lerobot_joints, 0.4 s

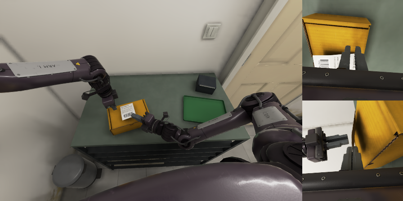R joints 55 48 -120 109 47 -12 -37, 469 -24 109, 73 66 -17, -13 -11 -98, 0. L joints 104 14 -126 79 -55 21 70, 552 69 116, 1 -9 -100, 100 5 0, 9. Torso joints 824. Base. Head -16 52. Camera 129 -22 668, 59 -17 -79, -27 -96 0
{"right_j1.pos": 55.2, "right_j2.pos": 48.2, "right_j3.pos": -119.5, "right_j4.pos": 109.5, "right_j5.pos": 46.7, "right_j6.pos": -11.7, "right_j7.pos": -37.1, "right_grip.pos": 0, "left_j1.pos": 103.8, "left_j2.pos": 14.2, "left_j3.pos": -125.9, "left_j4.pos": 79.0, "left_j5.pos": -55.2, "left_j6.pos": 20.6, "left_j7.pos": 70.0, "left_grip.pos": 8, "t1.pos": 824.1, "forward.pos": 0.0, "left.pos": 0.0, "turn_left.pos": 0.0, "pan.pos": -15.9, "tilt.pos": 52.1}

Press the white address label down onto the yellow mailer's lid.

{"right_j1.pos": 53.3, "right_j2.pos": 46.8, "right_j3.pos": -119.3, "right_j4.pos": 106.4, "right_j5.pos": 47.7, "right_j6.pos": -10.4, "right_j7.pos": -36.7, "right_grip.pos": 0, "left_j1.pos": 100.1, "left_j2.pos": 6.0, "left_j3.pos": -124.2, "left_j4.pos": 71.4, "left_j5.pos": -56.0, "left_j6.pos": 21.0, "left_j7.pos": 71.9, "left_grip.pos": 9, "t1.pos": 824.2, "forward.pos": -0.1, "left.pos": 0.0, "turn_left.pos": 0.0, "pan.pos": -15.9, "tilt.pos": 52.1}
